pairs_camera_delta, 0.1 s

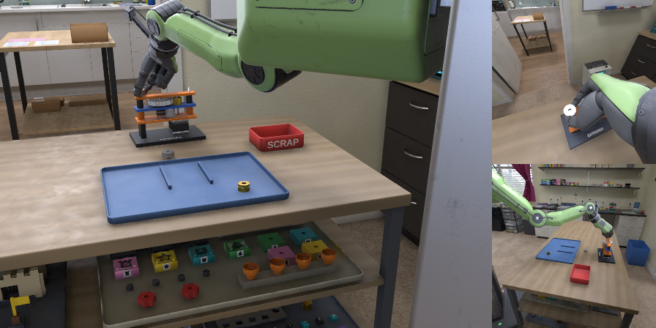R -243 -173 1188, -53 77 35, 28 -23 93, 10, tips 15 28 124, 16 63 125, 6 43 71, -10 41 64. Base. Camera 1245, -1 -93 -36

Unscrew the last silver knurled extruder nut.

position x=-3 y=-2 z=+1 rotation rx=-2.3 ry=-5.5 rz=-15.0 grip=-10 thumb thumb_x=+2 thumb_y=+11 thumb_z=-3 index index_x=+1 index_y=-7 index_z=-2 middle middle_x=+0 middle_y=+0 middle_z=-3 ring ring_x=+0 ring_y=+0 ring_z=-3 | base forward=+0 left=+0 turn_left=+0.0
